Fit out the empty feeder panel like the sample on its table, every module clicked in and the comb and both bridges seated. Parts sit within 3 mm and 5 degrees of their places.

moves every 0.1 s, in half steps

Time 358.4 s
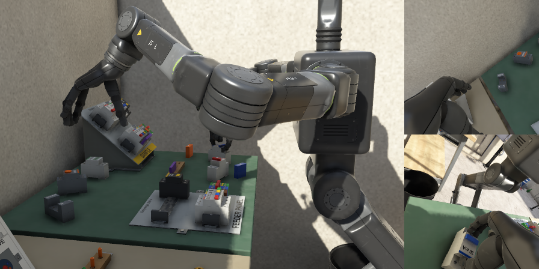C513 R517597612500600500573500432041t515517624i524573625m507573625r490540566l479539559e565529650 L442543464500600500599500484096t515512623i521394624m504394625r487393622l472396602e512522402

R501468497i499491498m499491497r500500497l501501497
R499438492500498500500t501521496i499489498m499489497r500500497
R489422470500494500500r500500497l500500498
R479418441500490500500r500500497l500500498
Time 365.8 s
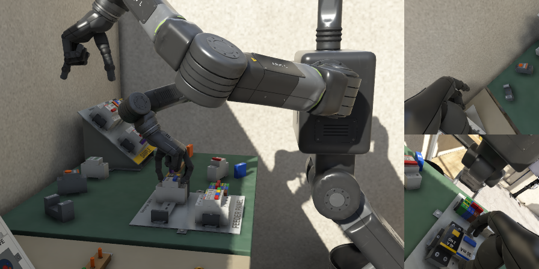C513 R479591515499600499599501483053t515511624i524579626m506579625r490542559l478541553e505533571 L433519471498600493596500472070t515511623i515395624m506457575r490460566l478461560e501511416

R490422539500530500500r500498505l500499503 L410554580478540509500
R486426560500546500500r500499505l500500503 L418568572479536511500e465516565
R484434574499556498500l500500502 L433586561483530511500e475526548
R482440581499562498500e522470604 L452606544489522509500
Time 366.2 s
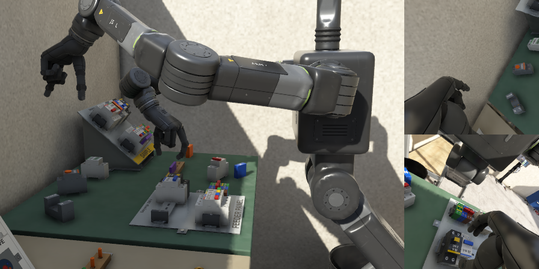C513 R476576526499600500589501455052t515513624i524580626m506580625r490540564l478540557e507526587 L415533485489597480586499448070t515511623i515395624m506457575r490460566l478461560e493514431

R481442582500566500500r500500502e528470601 L470622528494514507500
R481444578500564500500l501500501e533472593 L483626516496510506500
R482446580499564498500e540476589 L488632512497508503500
R481444582499564498500e544476583 L488618512497506503500
